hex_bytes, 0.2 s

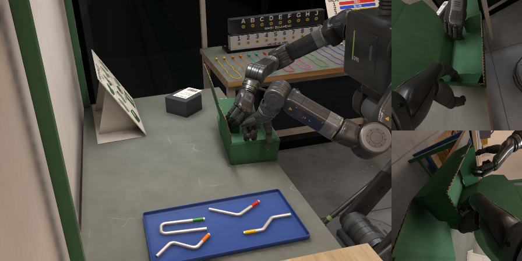R 103 757 1576, -58 82 -3, 3 -1 -100, 0, tips 15 38 123, 21 51 126, 5 50 123, -12 48 120, -27 53 109. L 173 720 1343, 4 99 -10, 61 -11 -79, 56, tips 15 -15 124, 24 -79 126, 6 -93 125, -10 -40 66, -22 -39 60. Base. Camera 1646, -3 44 90, 100 6 0

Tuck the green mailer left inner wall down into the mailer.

800800800800800800FE68008008008008008008008008008008008008008008007E17F282E89C7F99966F78007EC80080F7D9801800800800800800800800800800800800800
